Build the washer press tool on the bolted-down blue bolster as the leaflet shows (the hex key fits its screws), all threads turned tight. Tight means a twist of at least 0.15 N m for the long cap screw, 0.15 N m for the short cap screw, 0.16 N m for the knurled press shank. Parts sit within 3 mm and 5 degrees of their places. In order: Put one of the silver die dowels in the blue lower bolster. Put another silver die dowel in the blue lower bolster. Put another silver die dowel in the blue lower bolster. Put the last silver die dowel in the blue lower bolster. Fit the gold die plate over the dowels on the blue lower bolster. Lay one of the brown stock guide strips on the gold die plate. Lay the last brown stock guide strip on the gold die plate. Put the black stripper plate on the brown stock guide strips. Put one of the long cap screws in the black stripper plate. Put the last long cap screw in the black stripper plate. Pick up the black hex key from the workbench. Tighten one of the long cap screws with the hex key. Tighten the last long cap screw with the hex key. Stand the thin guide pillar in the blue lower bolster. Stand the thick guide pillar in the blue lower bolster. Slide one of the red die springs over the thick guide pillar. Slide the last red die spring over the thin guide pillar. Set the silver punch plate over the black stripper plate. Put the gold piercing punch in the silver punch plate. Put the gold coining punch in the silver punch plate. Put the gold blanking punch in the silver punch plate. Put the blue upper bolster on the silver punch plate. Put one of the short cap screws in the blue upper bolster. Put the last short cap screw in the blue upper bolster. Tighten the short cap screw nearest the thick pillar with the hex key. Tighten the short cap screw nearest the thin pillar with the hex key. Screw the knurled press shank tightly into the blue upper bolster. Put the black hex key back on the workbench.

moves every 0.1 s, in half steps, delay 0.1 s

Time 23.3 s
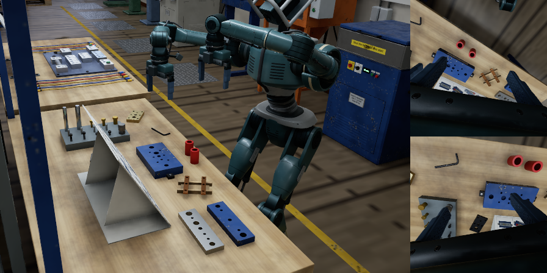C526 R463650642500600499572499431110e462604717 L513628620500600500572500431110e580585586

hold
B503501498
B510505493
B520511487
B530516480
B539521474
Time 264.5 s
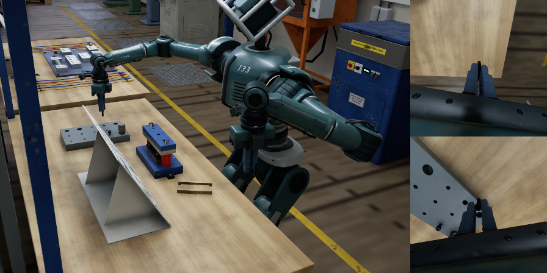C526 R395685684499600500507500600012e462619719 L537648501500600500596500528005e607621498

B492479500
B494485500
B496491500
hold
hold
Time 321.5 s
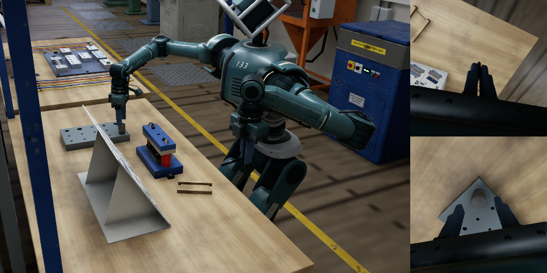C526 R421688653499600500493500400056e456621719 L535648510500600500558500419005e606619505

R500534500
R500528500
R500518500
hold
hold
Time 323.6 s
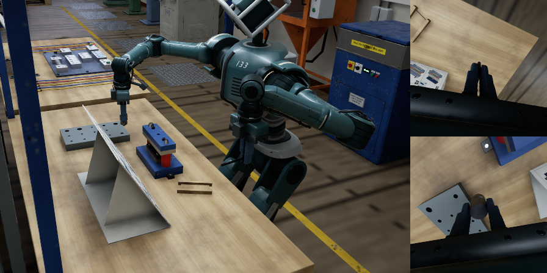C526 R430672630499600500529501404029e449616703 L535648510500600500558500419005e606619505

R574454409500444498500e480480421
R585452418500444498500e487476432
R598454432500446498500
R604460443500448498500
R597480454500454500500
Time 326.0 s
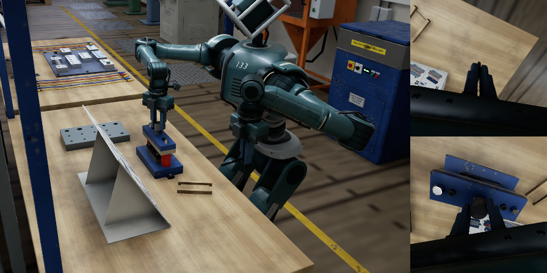C526 R465669604500600500584500445029e445614677 L535648510500600500558500419005e606620505

R500496500500546500500
R500498500500592500500
R500502500500612500500
R502502500500612502500e500492500
R500498500500612502500
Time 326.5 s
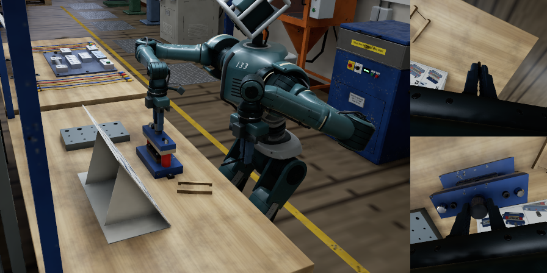C526 R466669604501600500526500404029e445613677 L535648510500600500558500419005e606620505

R500498500500612502500
R500498500500612502500
R500498500500614502500
R500498500499612504500
R500498500499614504500e500492500
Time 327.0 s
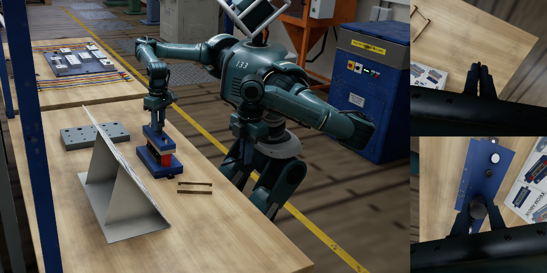C526 R465669604501600500431500427029e445613677 L535648510500600500558500419005e606620505

R500498500500612502500
R500498500500614502500
R500498500500614502500e500492502
R500498500500614502500
R500498500500614502500
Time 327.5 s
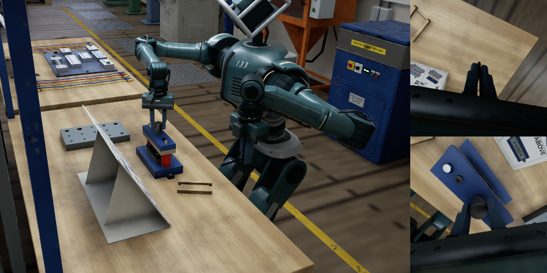C526 R465669604501600500402501521029e445612677 L535648510500600500558500419005e606619505

R500498500500612502500
R500498500500614502500e502486498
R500498500502612502500
R500498500502614502500
R502498500501614504500
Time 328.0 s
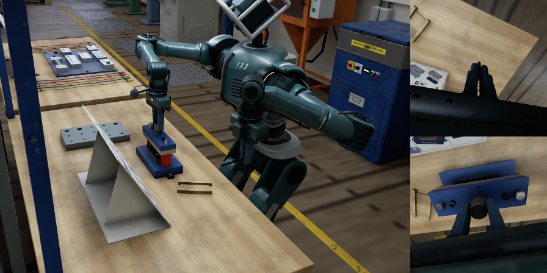C526 R465669604501600499468501595029e445610677 L535648510500600500558500419005e606620505

R502498500502612502500
R502498500500612502500
R500498500500614502500
R500500500500606500510
R500500500500568500509
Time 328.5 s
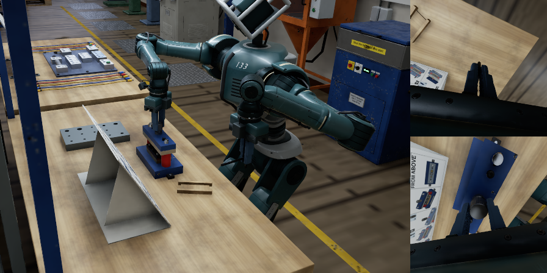C526 R465669604501600500562500578029e445609677 L535648510500600500558500419005e606620505

R502500500500528500500
hold
hold
hold
R500500500500492500500
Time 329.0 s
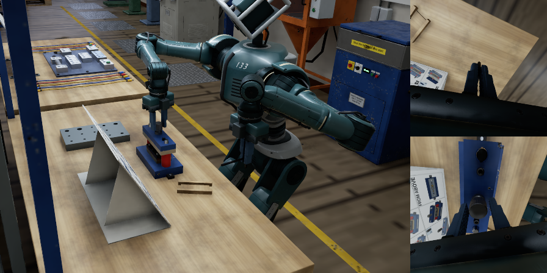C526 R466669604501600500571500570038e445609677 L536648510500600500558500419005e606620505

R498500500500454500500
R498500500500412500500
R500500500500390500500e501498496
R500500500500386500500
R500500500500384500500
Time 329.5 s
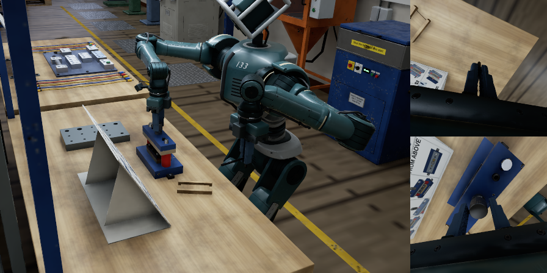C526 R466669604500600500506500600038e445609677 L535648510500600500558500419005e606619505

R500502500500386500500
R500500500500386500500
R500500500500386500500
R500500500502386500500
R500500500502384500500
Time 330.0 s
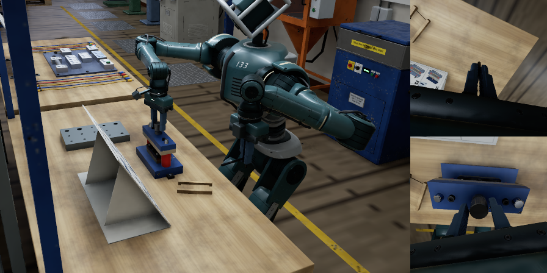C526 R466669604500600500417500556038e445611677 L536648510500600500558500419005e606620505

R500500500500384498500e500500502
R500500500500386498500
R500500500500386500500
R500500500500386500500
R500500500500386498500
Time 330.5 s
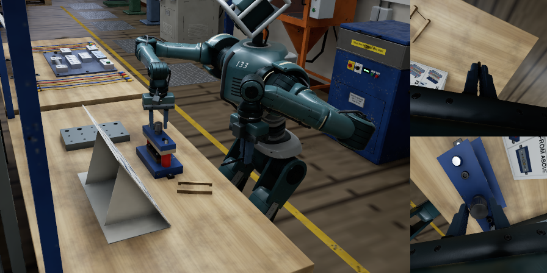C526 R466669604500600500410500456038e445612677 L535648510500600500558500419005e606619505

R500500500500386498500
R500500500500384500500e500498502
R500500500500386500500
R500498500500384500500
R500500500500386500500
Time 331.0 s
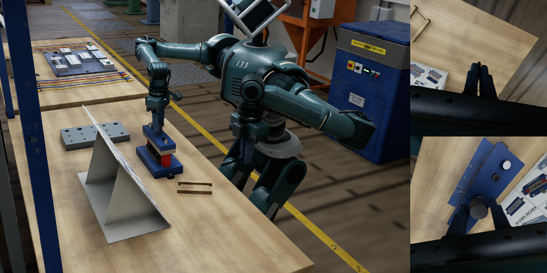C526 R466669604501600499492499400038e445613677 L536648510500600500558500419005e606619505

R500500500502386500500
R500500500502384500500
R500500500500386498500
R500500500500386498500e499498504
R500500500500386500500
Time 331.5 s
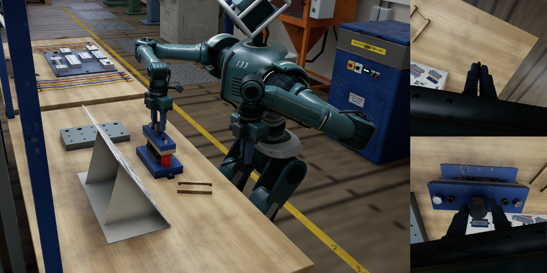C526 R466669604501600500582499443038e445614677 L535648510500600500558500419005e606619505

R500500500500392500462
R500500500500430500500
hold
hold
R500500500500500500500
